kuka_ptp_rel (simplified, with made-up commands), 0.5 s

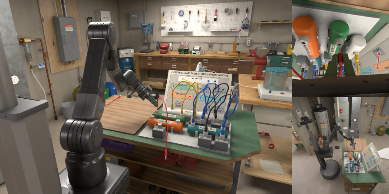R joints -12 45 91 -55 58 123, 620 -75 1002, 18 -67 -72, 96 27 0, 13. Torso joints 496. Base. Camera -433 -467 1445, 86 37 -33, 39 -92 -2

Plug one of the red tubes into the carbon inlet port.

PTP_REL {A1 -0.10, A2 0.16, A3 0.18, A4 -0.43, A5 0.10, A6 0.49}
GRIP(0.4)
